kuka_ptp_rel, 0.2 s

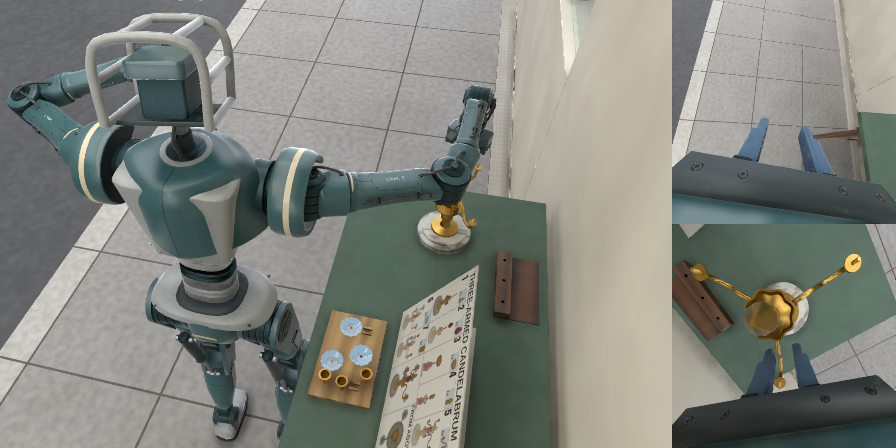R joints 73 67 -68 64 82 -99 15, 457 -547 231, -12 2 -99, 33 94 -2, 25. L joints 87 65 -70 133 -110 85 59, 441 218 367, 58 -9 -81, -15 -99 0, 43. Torso joints 487. Base. Camera -676 -479 1254, 63 16 -76, 23 -97 -2

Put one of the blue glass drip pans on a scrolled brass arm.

R: PTP_REL {A1 3.12, A2 0.10, A3 -2.38, A4 4.45, A5 -0.19, A6 -3.11, A7 -8.77}
L: PTP_REL {A1 0.06, A2 0.03, A3 0.05, A4 0.04, A5 0.08, A6 0.04, A7 0.00}
